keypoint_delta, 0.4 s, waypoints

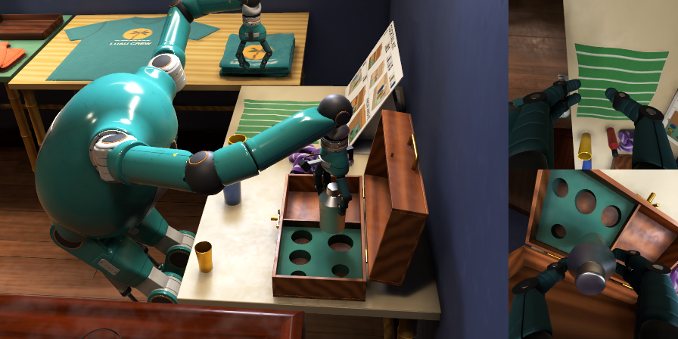R 133 854 1087, 0 100 0, -38 0 93, 59, tips 0 -42 145, 12 35 146, -12 35 146. L -48 853 1838, 0 100 0, 99 0 -12, 35, tips 0 27 145, 12 -26 146, -12 -26 146. Base. Camera 1825, -3 57 82, 100 6 0

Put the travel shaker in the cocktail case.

R518535495496500511507501484t500516498i500487498m500487498 L500500500504500499495500500t500500500i500500500m500500500
